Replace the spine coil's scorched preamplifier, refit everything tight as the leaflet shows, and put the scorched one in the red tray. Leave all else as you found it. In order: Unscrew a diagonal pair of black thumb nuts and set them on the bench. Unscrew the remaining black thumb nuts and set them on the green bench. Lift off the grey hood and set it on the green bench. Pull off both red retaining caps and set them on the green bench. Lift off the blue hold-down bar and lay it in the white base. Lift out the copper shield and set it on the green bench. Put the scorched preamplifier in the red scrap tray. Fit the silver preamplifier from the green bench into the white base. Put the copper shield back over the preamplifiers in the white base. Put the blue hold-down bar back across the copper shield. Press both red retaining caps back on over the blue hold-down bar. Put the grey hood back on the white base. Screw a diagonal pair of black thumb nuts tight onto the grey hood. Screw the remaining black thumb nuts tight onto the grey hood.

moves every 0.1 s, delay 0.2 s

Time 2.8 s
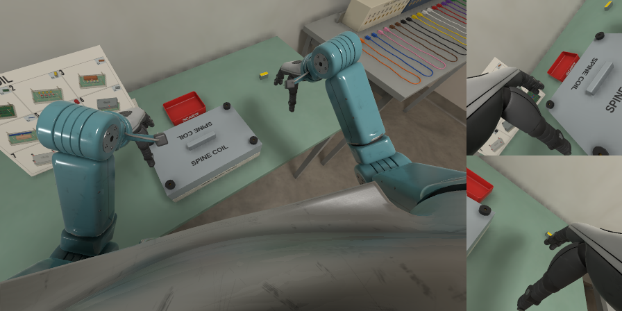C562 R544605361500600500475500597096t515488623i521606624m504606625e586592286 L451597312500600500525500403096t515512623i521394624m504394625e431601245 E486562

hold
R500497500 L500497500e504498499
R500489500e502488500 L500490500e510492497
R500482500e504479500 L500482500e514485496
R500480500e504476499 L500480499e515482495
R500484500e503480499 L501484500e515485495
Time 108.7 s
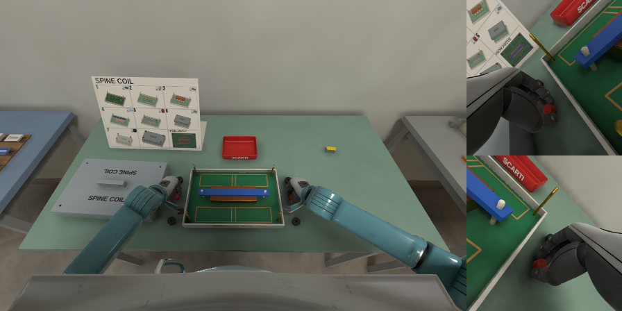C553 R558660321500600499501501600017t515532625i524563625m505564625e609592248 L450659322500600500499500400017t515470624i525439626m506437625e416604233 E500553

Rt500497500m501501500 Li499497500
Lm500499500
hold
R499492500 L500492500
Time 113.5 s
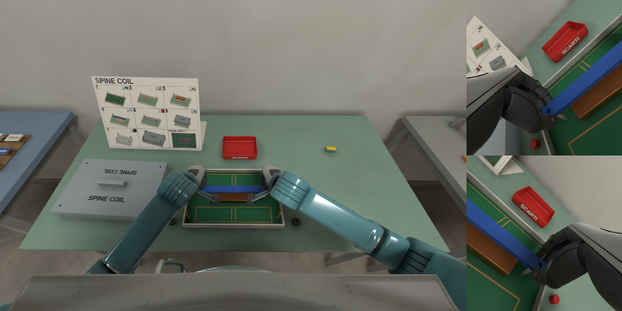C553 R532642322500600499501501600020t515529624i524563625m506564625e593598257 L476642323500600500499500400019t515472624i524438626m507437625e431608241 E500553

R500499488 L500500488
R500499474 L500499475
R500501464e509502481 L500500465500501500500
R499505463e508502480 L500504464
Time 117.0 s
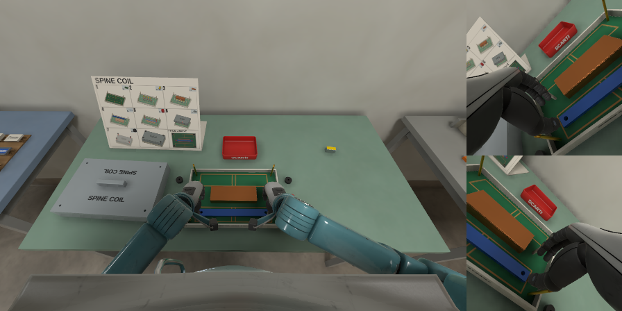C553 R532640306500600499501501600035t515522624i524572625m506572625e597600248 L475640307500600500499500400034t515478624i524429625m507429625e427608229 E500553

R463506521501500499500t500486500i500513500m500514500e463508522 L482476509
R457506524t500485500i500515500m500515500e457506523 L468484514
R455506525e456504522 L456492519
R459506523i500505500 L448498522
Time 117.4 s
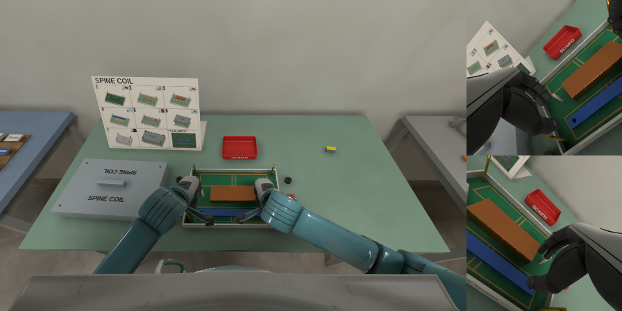C553 R523642311500600500501500600050t515514624i524579625m506580625e588602254 L472633309500600500499500400034t515478624i524429625m507429625e425607231 E500553

R469505517 L447501523
R479503511 L451501522500499500500
R490501506 L462500517
L474500511
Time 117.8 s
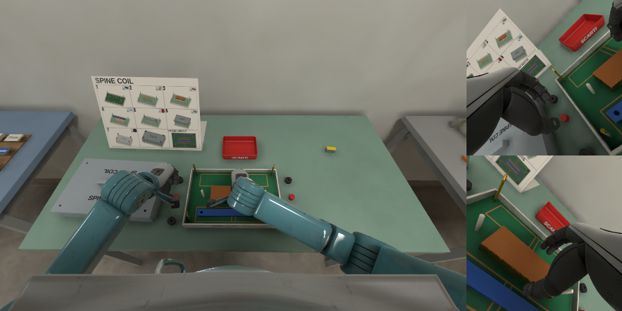C553 R506645320501600500501500600070t515504624i524589625m506590625e571603262 L452631317500600500499500400034t515478624i524429625m507429625e412603234 E500553

L487500505
hold
hold
hold
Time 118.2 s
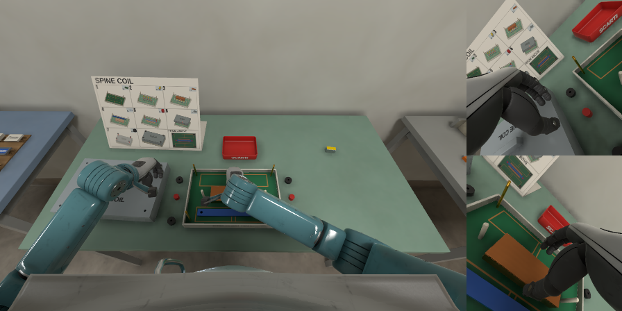C553 R503645322501600500501500600071t515504624i524589625m506590625e568603263 L440631322500600500499500400034t515478624i524429625m507429625e406599235 E500553

R500510500
R500520500
R500521499
R500515499
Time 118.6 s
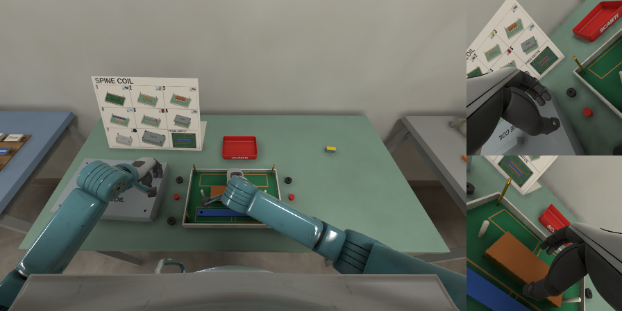C553 R504648322501600500501500600071t515504624i524589625m506590625e568603262 L440631322500600500499500400034t515478624i524429625m507429625e406599235 E500553

R500508500
hold
hold
hold
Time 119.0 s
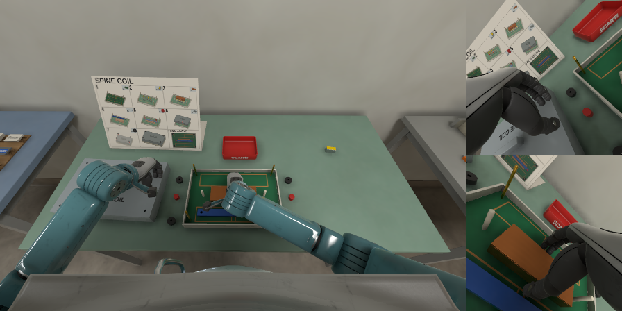C553 R504653322501600500501500600071t515504624i524589625m506590625e568603261 L440631322500600500499500400034t515478624i524429625m507429625e406599235 E500553

Rt500506500i500495500m500495500
hold
Ri500495500m500495500
Rt500505500i500495500m500495500
Rt500504500i500495500m500495500
Rt500504500i500495500m500495500
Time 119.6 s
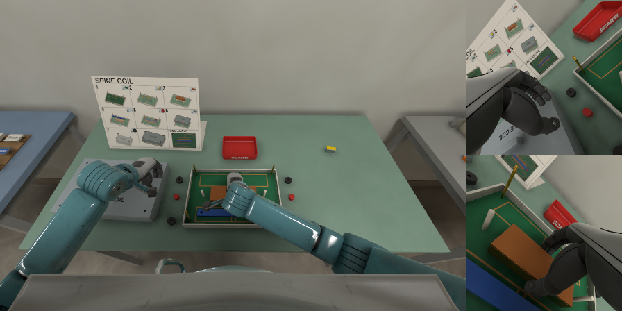C553 R504653322500600500501500600061t515509624i524585625m506585625e568603261 L440632322500600500499500400034t515478624i524429625m507429625e406599235 E500553

Rt500504500i500495500m500495500
Rt500503500i500498500m500498500
Rt500513499i499495500m500495499
Rt501522497i499491499m500491498
R500499500t502524495i499489498m500490497
R500498500t502525495i499487498m500487497
R500495500
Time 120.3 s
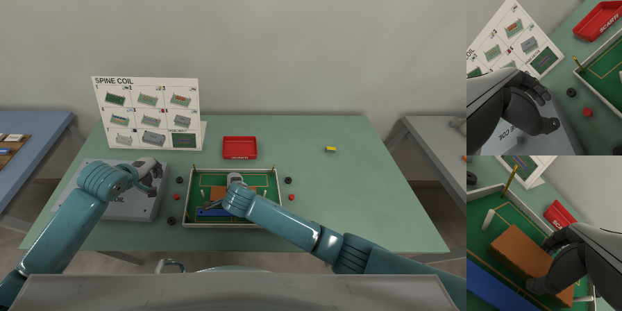C553 R504653322500600500501500600051t515514625i524580626m506580625e568603261 L440632322500600500499500400034t515478624i524429625m507429625e406599235 E500553

R500493500m499487497
R500490500
R500487500
R500482500e504497506
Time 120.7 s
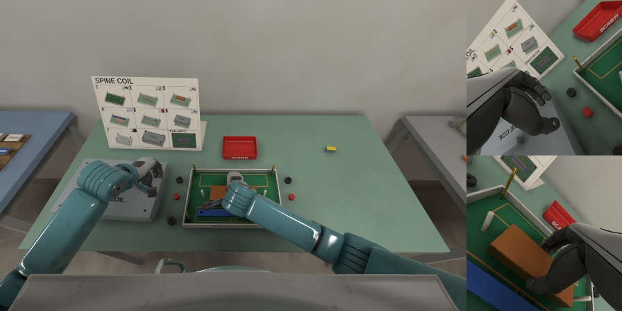C553 R504651322500600500501500600050t515515624i524579625m507580625e568603261 L440631322500600500499500400034t515478624i524429625m507429625e406599235 E500553

R501474500
R507472500
R517475500
R531483500 L500500500
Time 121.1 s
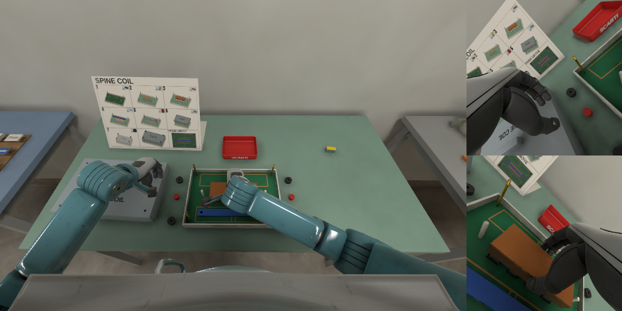C553 R504644322500600500501500600050t515515624i524579625m506579625e569602263 L440632322500600500499500400034t515478624i524429625m507429625e406599235 E500553

R547492500
R557499500e551492488
R561501500e555487485
R563500500e555483483
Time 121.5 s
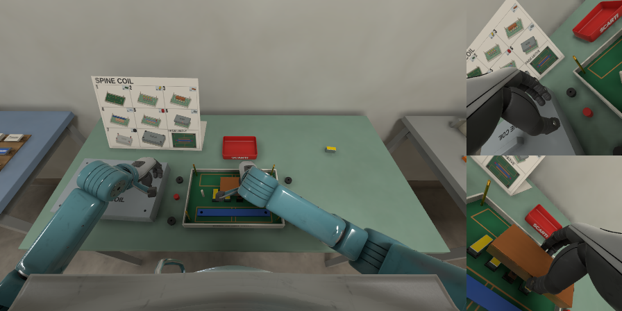C553 R516636322500600500501500600050t515515624i524579625m506579625e579601262 L440632322500600500499500400034t515478624i524429625m507429625e406599235 E500553

R563500499e553479480
R562503500e550475479
R561508500
R560515500
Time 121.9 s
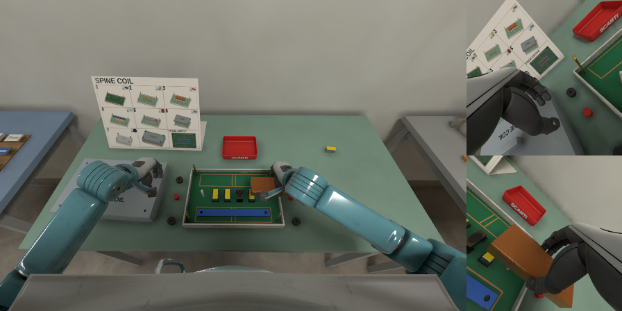C553 R539636322500600501501499600050t515515624i524579625m506579625e602595255 L440632322500600500499500400034t515478624i524429625m507429625e406599235 E500553

R559522500
R556526500
R553528499
R545527499
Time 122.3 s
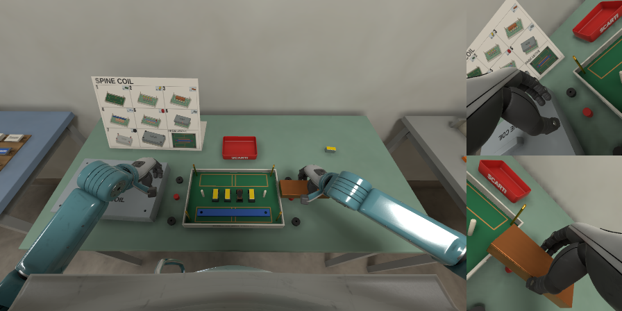C553 R568642322500600500501500600050t515515624i524579625m506579625e619583246 L440632322500600500499500400034t515478624i524429625m507429625e406599235 E500553

R533523499
R520517500
R510513500
R504509500
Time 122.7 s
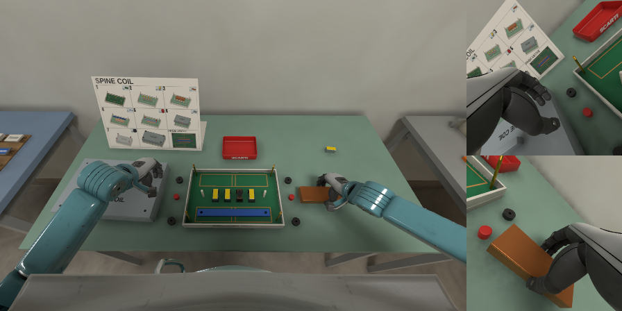C553 R586653321500600500501500600050t515515624i524579625m506579625e624578241 L440632322500600500499500400034t515478624i524429625m507429625e406599235 E500553

hold
hold
R500501500t500519497i499490499m500491498
Rt500506500i500497500m500497500
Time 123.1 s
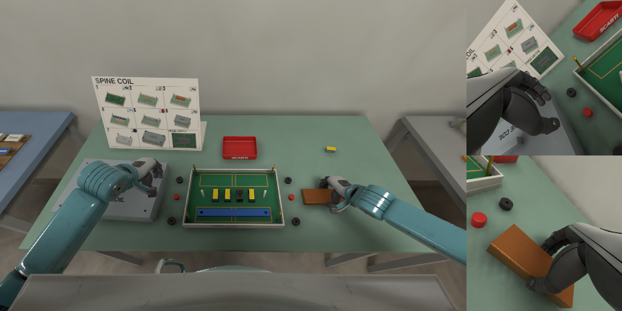C553 R589657322500600500501500600050t516515624i524579625m506579625e624578241 L440632322500600500499500400034t515478624i524429625m507429625e406599235 E500553

Rt500499500i500501500m500501500
Rt500499500i500501500m500501500
Rt500499500i500502500m500502500
Rt500498500i500502500m500502500
Rt500494500i500506500m500506500
Rt500491500i500508500m500508500
Rt500493500i500506500m500506500
Rt500497500
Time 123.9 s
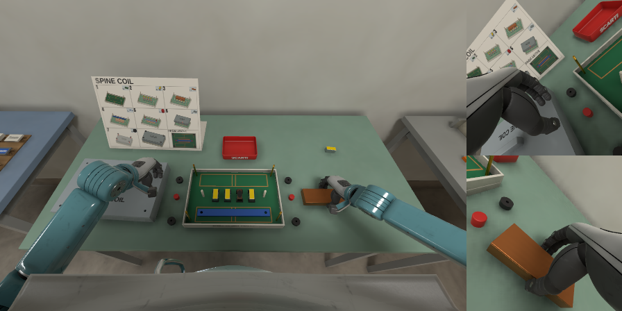C553 R589657322500600500501500600058t515510625i524583626m506583625e624579241 L440632322500600500499500400034t515478624i524429625m507429625e406599235 E500553

R499498500
R497487500500501500500
R492475500500502500500e507490502
R477474499500506500500e499501504
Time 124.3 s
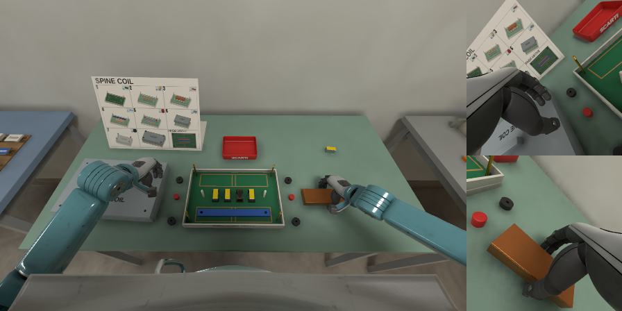C553 R589657321500600500501500600070t515504625i524589626m506589625e624579241 L440632322500600500499500400034t515478624i524429625m507429625e406599235 E500553

R462481498500511500500
R449489497500514500500
R443493497500516500500
R440495496500517500500
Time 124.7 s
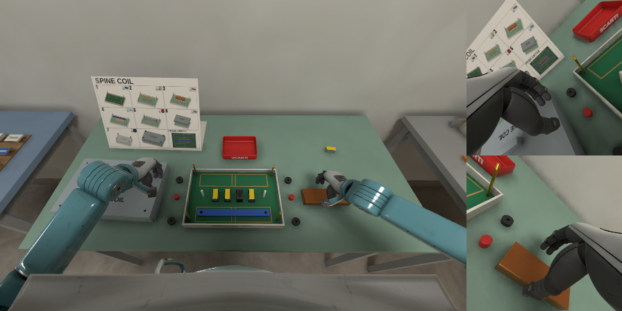C553 R580648321500600500510500600070t515504625i524589626m506589625e622580242 L440632322500600500499500400034t515478624i524429625m507429625e406599235 E500553

R439496496500517500500e444537516
R441496496500516500500
R445496497500515500500
R457497498500512500500
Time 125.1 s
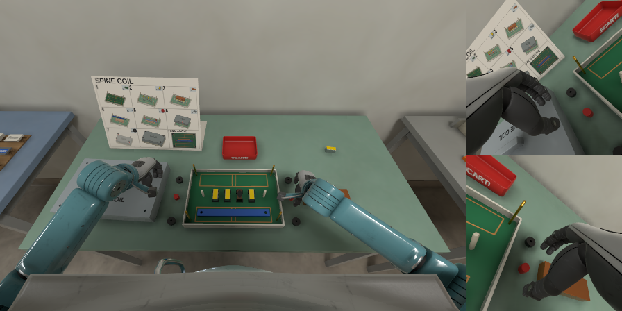C553 R556645319500600500533500594070t515504625i524589626m506589625e602597246 L440632322500600500499500400034t515478624i524429625m507429625e406599235 E500553

R471498498500508500500
R485500499500504500500
hold
R500500500
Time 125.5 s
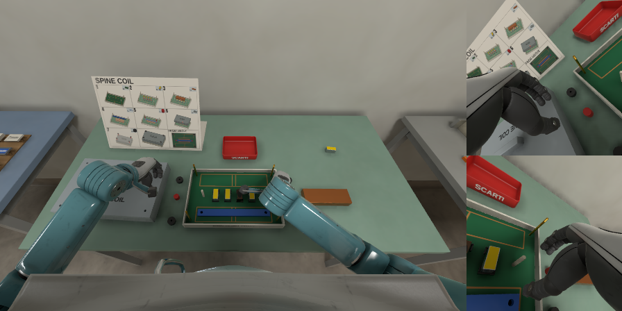C553 R537644318500600501550500587070t515504625i524589626m506589625e582605251 L440632322500600500499500400034t515478624i524429625m507429625e406599235 E500553

hold
hold
B500499503
B499496513
B497491528
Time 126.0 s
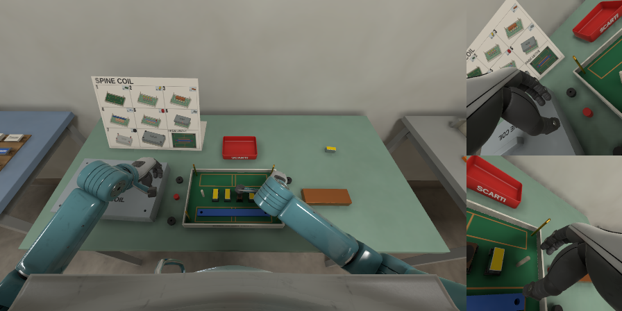C553 R536644318500600501551500586070t515504625i524589626m506589625e581605251 L440632322500600500499500400034t515478624i524429625m507429625e406599235 E500553

B496486542
B496482554
B496480563
B495478569
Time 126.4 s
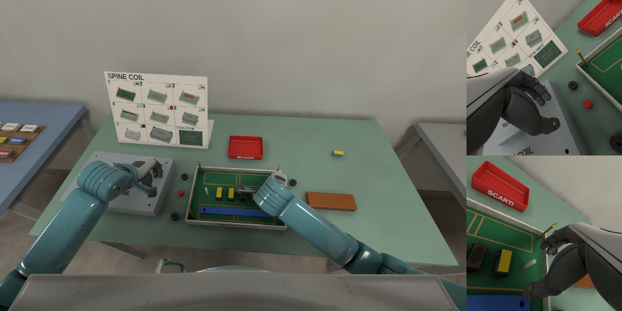C553 R536644318500600501551500586070t515504625i524589626m506589625e581605251 L440632322500600500499500400034t515478624i524429625m507429625e406599235 E500553

B495477572
B495476572
B495478568
B495480562
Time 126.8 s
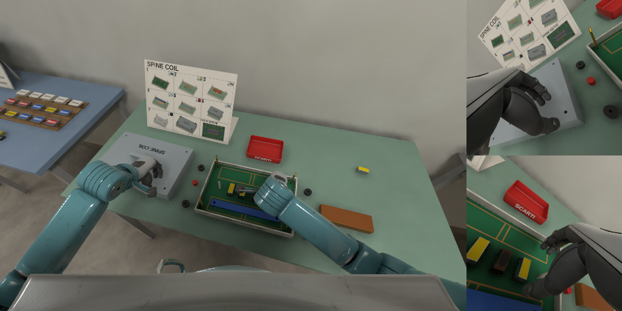C553 R536644318500600501551500586070t515504625i524589626m506589625e581605251 L440632322500600500499500400034t515478624i524429625m507429625e406599235 E500553

B496483553
B497487542
B498491528
B499496514
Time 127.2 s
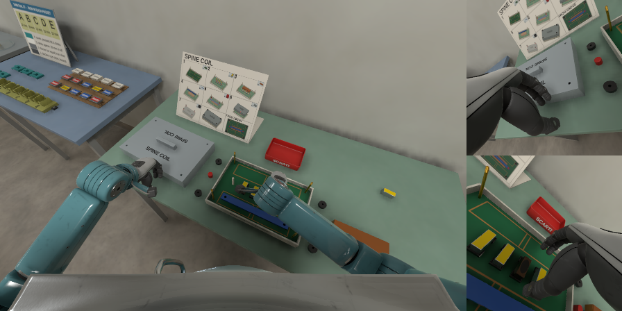C553 R536644318500600501551500586070t515504625i524589626m506589625e581605251 L440632322500600500499500400034t515478624i524429625m507429625e406599235 E500553

hold
hold
hold
hold
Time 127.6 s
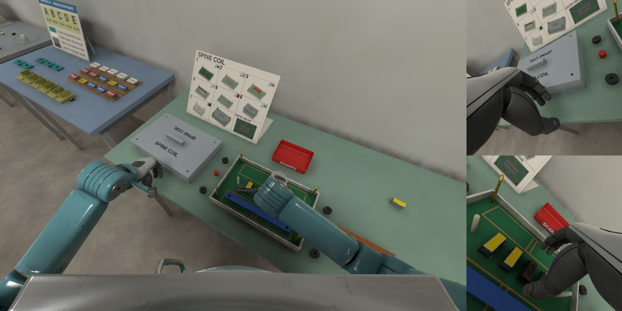C553 R536644318500600501551500586070t515504625i524589626m506589625e580605251 L440632322500600500499500400034t515478624i524429625m507429625e405599235 E500553

R502504500
R504507500
R503506500
hold
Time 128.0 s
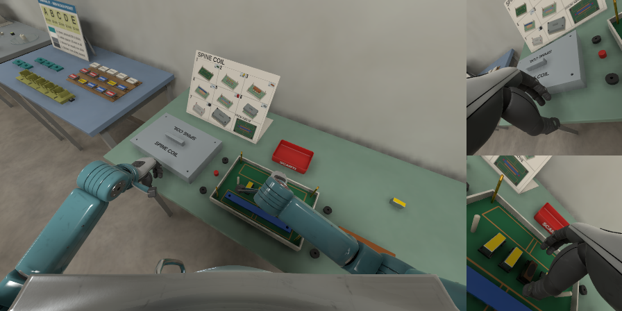C553 R536645318500600501550500586070t515504625i524589626m506589625e581605251 L440632322500600500499500400034t515478624i524429625m507429625e406599235 E500553

hold
hold
R500509500t500504500i500496500m500495500
R500518500
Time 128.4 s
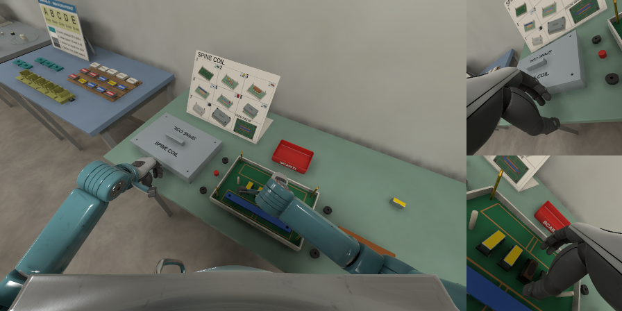C553 R537646318500600501551500586070t515504625i524589626m506589625e581605250 L440632322500600500499500400034t515478624i524429625m507429625e406599235 E500553

R500519500t500504500i500496500m500495500
R500514500t500504500i500496500m500495500
R500507499t500504500i500495500
Rt500504500
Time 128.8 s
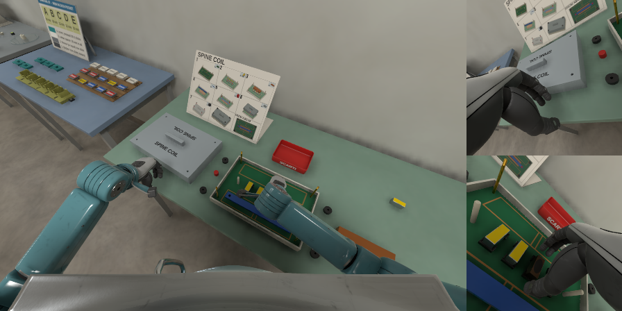C553 R537652318500600500551500586063t515507625i524586626m506585625e581605249 L440632322500600500499500400034t515478624i524429625m507429625e406599235 E500553

R500500500t500502500i500499500m500498500
Rt500510499i500496500m500495499
Rt500502500i500499500m500499500
Rt500506499i500496499m500496499
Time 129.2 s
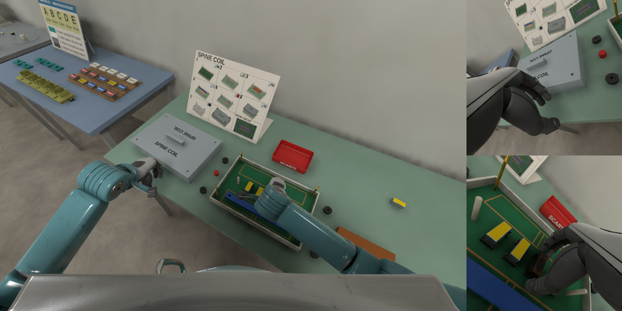C553 R537654318500600501551500586054t516512625i524581626m506580625e581605249 L440632322500600500499500400034t515478624i524429625m507429625e406599235 E500553

Rt500502500i500496500m500496500
Rt500504500i500495500m500495500
Rt499503500i500496500m500496500
Rt499504500i500495500m500496500
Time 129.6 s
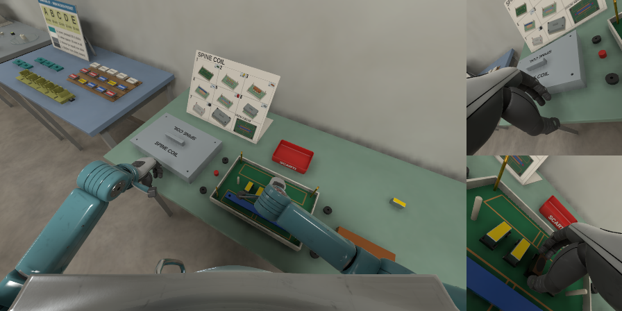C553 R537654318500600501551500586043t516518624i524576625m506575625e581605249 L440632322500600500499500400034t515478624i524429625m507429625e406599235 E500553

Ri500495500m500501500
Rt500504500i500501500
Ri500499500m500498500
Rt501508499i500496499m500495499
Rt501511497i499492498m500492498
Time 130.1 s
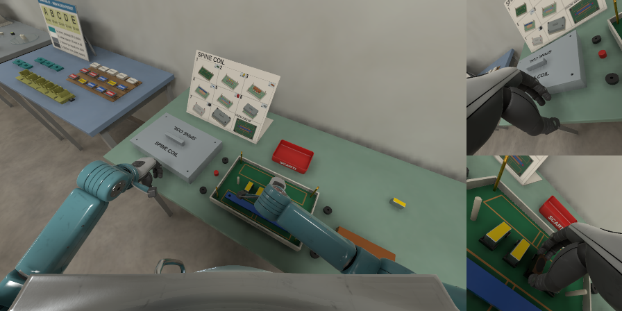C553 R537653318500600501551500586038t515521624i524574626m506575625e581605249 L440632322500600500499500400034t515478624i524429625m507429625e406599235 E500553

Rm500493498
R499498500t501512498i499492499m500493499
R499495500t501512498
R499492500m500493498
R502488503500499500500
R505485508499496500500
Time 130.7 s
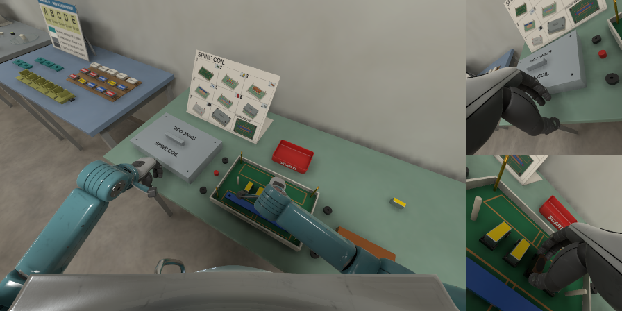C553 R537653318500600501551500586036t515522624i524573625m506573626e581605249 L440632322500600500499500400034t515478624i524429625m507429625e406599235 E500553

R512484518499492500500
R519486530500486500500e524487519
R524490540500482500500e529482523
R527494544500481500500e528480523
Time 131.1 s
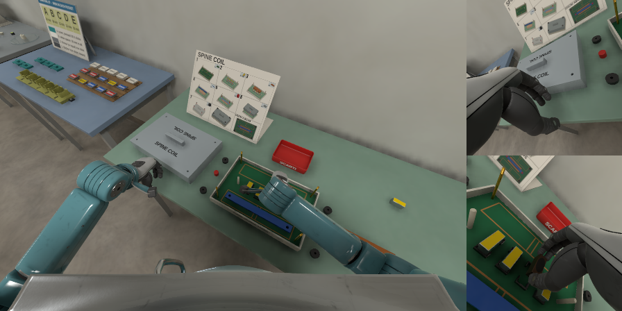C553 R538648321500600500547500588035t515522624i524572625m507572625e583604252 L440632322500600500499500400034t515478624i524429625m507429625e406599235 E500553

R527496544500480500500
R527498544500479500500
R527499544500479501500
R528501544500480501500
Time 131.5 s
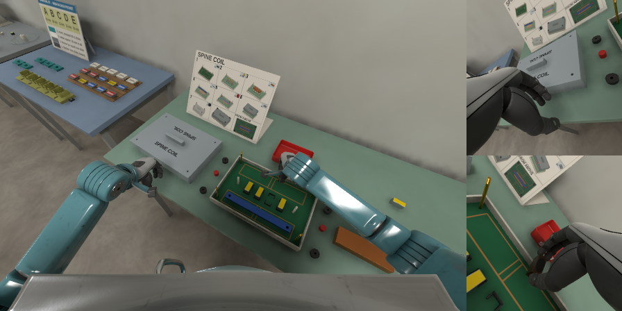C553 R548644337500600500523500597035t515522624i524572625m507572625e594596261 L440632322500600500499500400034t515478624i524429625m507429625e406599235 E500553

R527501543501481500500
R524501539501482500500
R519500532501486501500
R514499522501490501500
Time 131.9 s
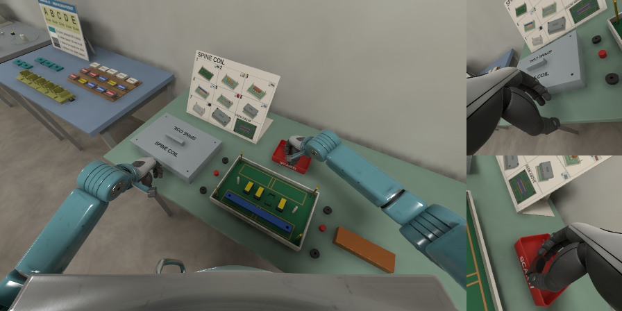C553 R561644358500600499490501600035t515522624i524572625m507572625e600587271 L440632322500600500499500400034t515478624i524429625m507429625e406599235 E500553

R508499512501494500500
R503500505
hold
hold
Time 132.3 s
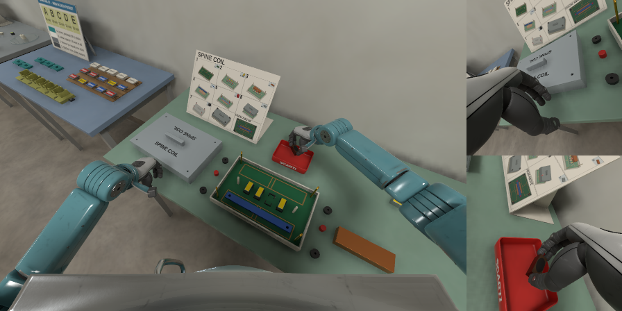C553 R567644368500600500475500597035t515522624i524572625m507572625e599582278 L440632322500600500499500400034t515478624i524429625m507429625e406599235 E500553

hold
R500509500
R500519500
R500525499
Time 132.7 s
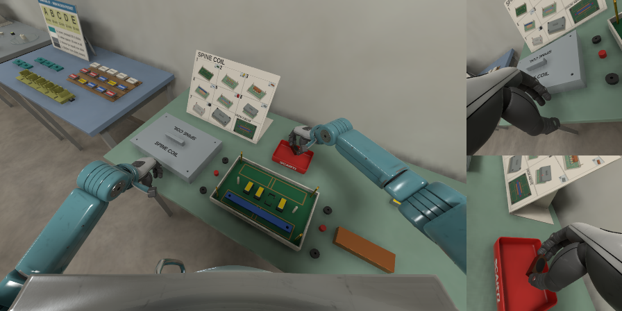C553 R567644368500600501474499597035t515522624i524572625m507572625e599582278 L440632322500600500499500400034t515478624i524429625m507429625e406599235 E500553

R500524499
R501519499
R500513499
R500507500
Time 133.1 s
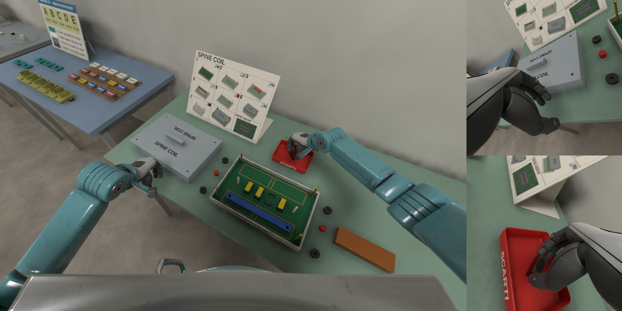C553 R567654368500600500474500597035t515522624i524572625m507572625e595584279 L440632322500600500499500400034t515478624i524429625m507429625e406599235 E500553

hold
R500500500
hold
hold
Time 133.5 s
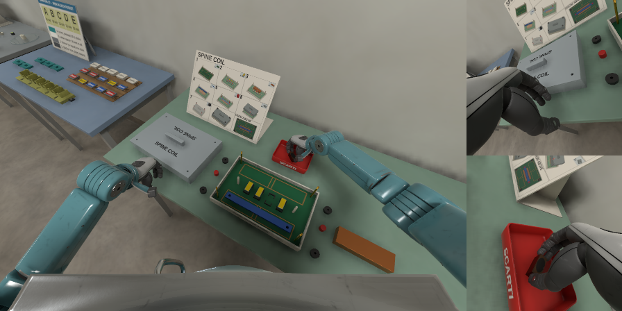C553 R567657368500600500474499597035t515522624i524572625m507572625e593585279 L440632322500600500499500400034t515478624i524429625m507429625e406599235 E500553

Rt500507499i500497499m500497499
Rt499500500i500499500m500499500
Rt500499500i500501500m500501500
Rt500498500i500502500m500502500
Rt500498500i500502500m500502500
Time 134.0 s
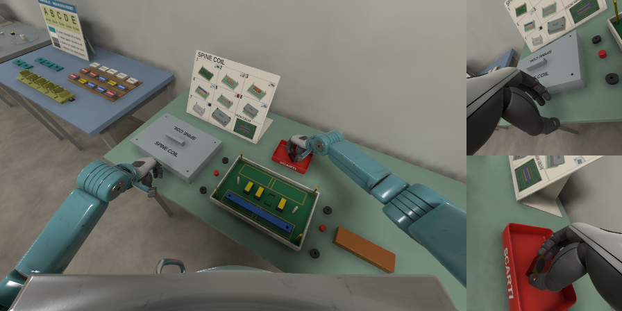C553 R567656368500600500474500597037t515521624i524573625m507573625e593585279 L440632322500600500499500400034t515478624i524429625m507429625e406599235 E500553

Rt500498500i500503500m500503500
Rt500493500i500507500m500506500
Ri500506500m500506500
hold
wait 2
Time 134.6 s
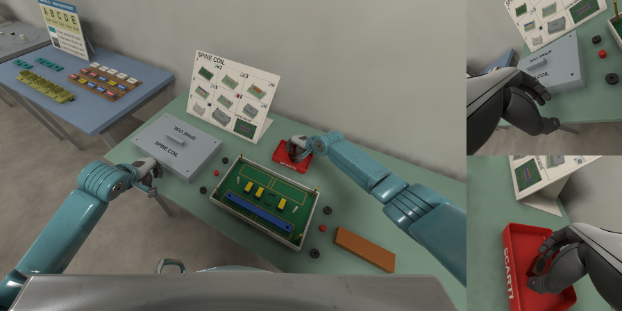C553 R567657368500600500474500597050t515514624i524580625m507579625e593585279 L440632322500600500499500400034t515478624i524429625m507429625e406599235 E500553

hold
R501493500
R502480499499501500500
R509473495499507500500
R518477489500516500500
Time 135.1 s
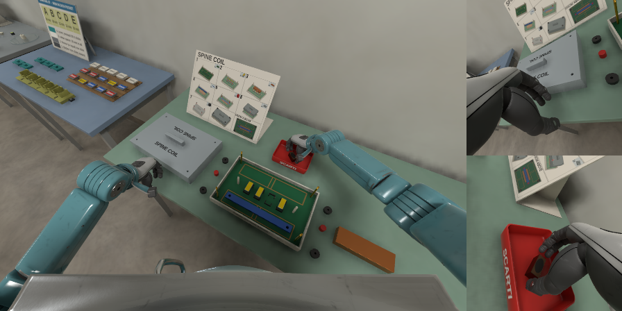C553 R567655368500600500474500597053t515513624i524581625m507581625e594585279 L440632322500600500499500400034t515478624i524429625m507429625e406599235 E500553

R528486482500524500500e523502478
R536493478500530500500
R540498476500534500500
R540501476500535500500
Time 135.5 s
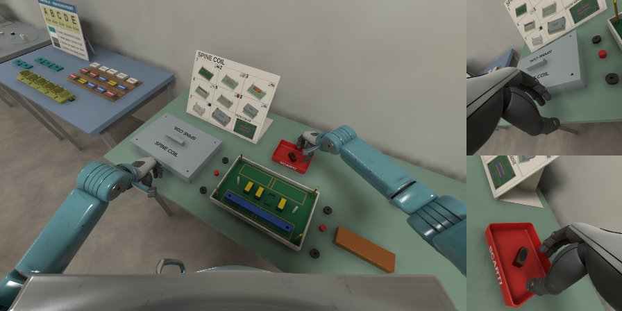C553 R576646362500600500500500600053t515513624i524581625m507581625e602584273 L440632322500600500499500400034t515478624i524429625m507429625e406599235 E500553

R541502475500535500500
R541503475500535500500
R541503475499535500500
R540503475499535500500
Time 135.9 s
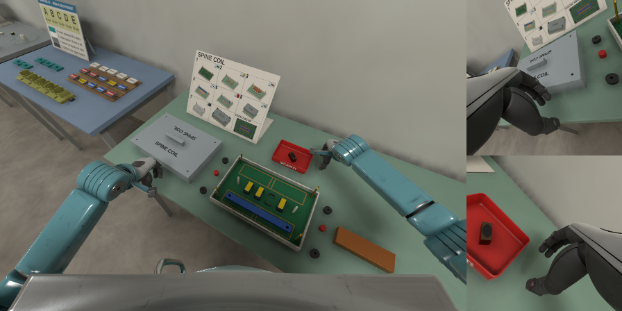C553 R593646352500600501549500587053t515513624i524581625m507581625e607587263 L440632322500600500499500400034t515478624i524429625m507429625e406599235 E500553

R540504475499535500500
R540504476499535499500e501501496
R540504475499534499500
R541504475499534500500
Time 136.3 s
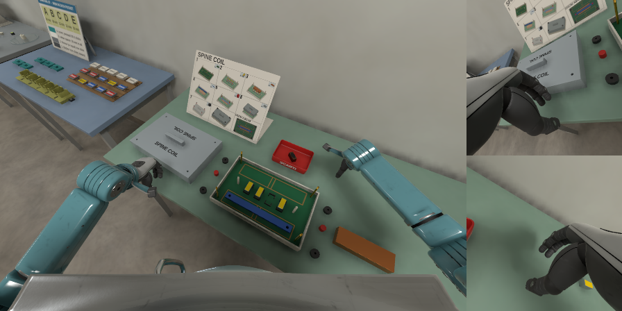C553 R610647341499600500585500553053t515513624i524581625m507581625e608590257 L440632322500600500499500400034t515478624i524429625m507429625e406599235 E500553

R541504475499535500500
R540503475500535500500
R540503476500535500500
R540504475499534500500
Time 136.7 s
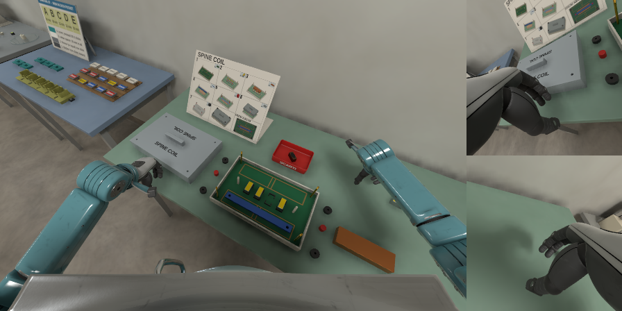C553 R628648331500600500600500505053t515513624i524581625m507581625e608590257 L440632322500600500499500400034t515478624i524429625m507429625e406599235 E500553

R539503476499533499500
R538502477499533499500
R532502480500528499500
R524502485500520500500
